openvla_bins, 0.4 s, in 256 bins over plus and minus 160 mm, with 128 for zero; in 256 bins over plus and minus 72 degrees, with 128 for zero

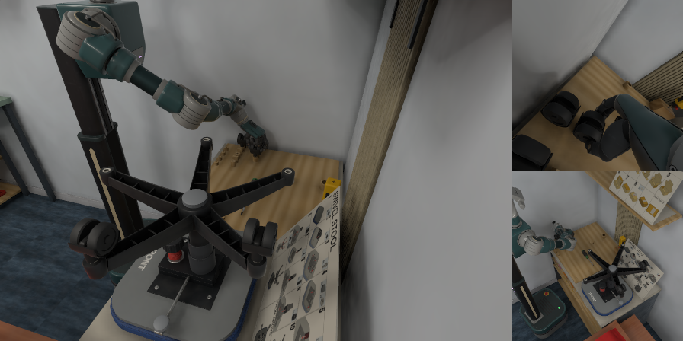R 0 -104 1272, -2 82 57, 97 16 -20, 40, tips 15 19 124, 24 73 125, 6 73 125, -10 40 63, -21 39 57. Base. Camera 1429, 2 -82 -57

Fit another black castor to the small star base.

130 91 90 128 128 128 66 128 128 128 128 127 128 128 127 128 128 128 125 128 128 126 128 128 128
